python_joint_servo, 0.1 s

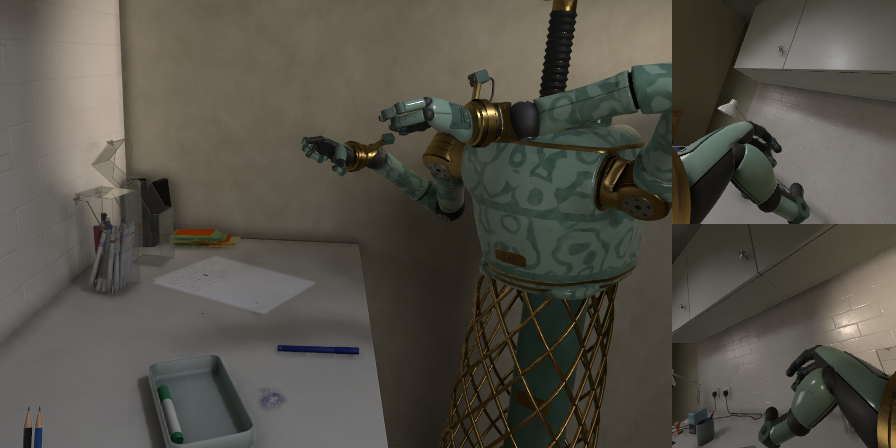R joints -48 17 -95 136 -59 -43 13, 254 -356 301, 81 53 -27, 59 -65 48, 30, tips 13 9 93, 13 68 92, 5 37 63. L joints 141 25 63 122 26 52 2, 439 -49 417, 45 -85 -28, -88 -37 -29, 30, tips 13 -9 93, 13 -68 92, 5 -37 63. Torso joints 640. Camera 1073 482 502, -69 -67 -27, -70 71 5
right.servo_j([-0.836, 0.295, -1.660, 2.373, -1.035, -0.755, 0.224])
right.gripper.move(0.030)
right.move_thumb(0.013, 0.009, 0.093)
right.move_index(0.013, 0.068, 0.092)
right.move_middle(0.005, 0.037, 0.063)
left.servo_j([2.463, 0.440, 1.099, 2.126, 0.460, 0.911, 0.031])
left.gripper.move(0.030)
left.move_thumb(0.013, -0.009, 0.093)
left.move_index(0.013, -0.068, 0.092)
left.move_middle(0.005, -0.037, 0.063)
torso.move(0.640)

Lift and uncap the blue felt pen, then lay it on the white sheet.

right.servo_j([-0.792, 0.364, -1.724, 2.349, -1.060, -0.817, 0.108])
right.gripper.move(0.018)
right.move_thumb(0.014, 0.019, 0.091)
right.move_index(0.014, 0.060, 0.092)
left.servo_j([2.450, 0.484, 1.054, 2.153, 0.346, 0.810, -0.041])
left.gripper.move(0.018)
left.move_thumb(0.014, -0.019, 0.091)
left.move_index(0.014, -0.062, 0.091)
